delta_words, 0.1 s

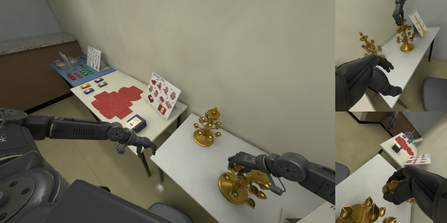R 312 549 170, 4 100 -2, -76 5 65, 20, tips 12 22 104, 21 55 105, 5 54 104, -9 35 48, -18 34 43. L -102 559 238, 13 94 -32, -93 0 -37, 50, tips 13 -8 105, 20 -70 105, 5 -71 105, -8 -34 55, -18 -33 50. Base. Camera 1582, 0 72 70, 100 0 0

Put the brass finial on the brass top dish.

R right 61 up 40 away 6 ccw 10 tipleft 2 close 15t503522492i498487495m500491496r500500500l500500501 L right 0 open 1t500500500i500500500m500500500l500500500 B500500500
